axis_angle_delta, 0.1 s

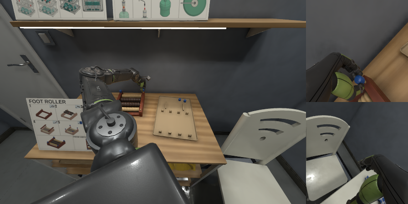R 454 -187 381, 0 0 -100, 100 0 0, 96, tips 15 -12 123, 21 106 124, 4 106 125, -13 107 122, -28 104 102. L 324 760 86, 1 0 -100, -70 -71 0, 14, tips 15 -31 124, 23 -61 125, 6 -60 125, -10 -42 56, -22 -42 51. Base. Head 62 42. Camera 60 76 600, 35 65 -67, 88 -47 0

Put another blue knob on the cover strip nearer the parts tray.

left position: 0.0 -0.1 -0.8; rotation: 0.60 -0.35 0.72 0.3; gripper: 0.0; thumb: 0.0 -1.1 -0.3; index: -0.1 0.5 -0.2; middle: 0.0 0.5 -0.2; ring: 0.0 0.0 0.0; little: 0.0 0.0 0.0
base: 0.0 0.0 0.0
